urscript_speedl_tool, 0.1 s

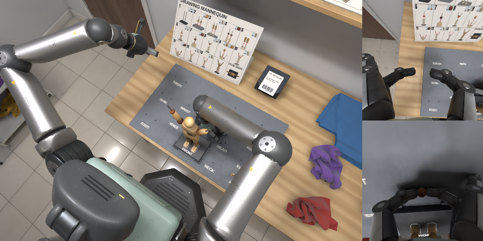R 29 1032 311, 1 100 -1, 82 -1 -57, 14, tips 0 -18 129, 23 94 136, 0 14 130, -23 94 136. L -203 786 598, 28 87 41, 83 0 -56, 26, tips 0 23 129, 23 -100 132, 0 -21 131, -23 -103 129. Base. Camera 1049, -8 94 32, 100 9 0

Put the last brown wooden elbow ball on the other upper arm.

speedl(in_tool([0.021, 0.056, -0.119, 0.00, 0.00, 0.00]), a=5) # right
rq_move(255) # right
set_thumb([0.000, 0.000, 0.000]) # right
set_index([0.000, 0.000, 0.000]) # right
set_middle([0.000, 0.000, 0.000]) # right
set_ring([0.000, -0.032, 0.014]) # right
speedl(in_tool([0.000, 0.000, 0.000, 0.00, 0.00, 0.00]), a=5) # left
rq_move(201) # left
set_thumb([0.000, 0.000, 0.000]) # left
set_index([0.000, 0.000, 0.000]) # left
set_middle([0.000, 0.000, 0.000]) # left
set_ring([0.000, 0.000, 0.000]) # left
set_base([0.000, 0.000, 0.00])
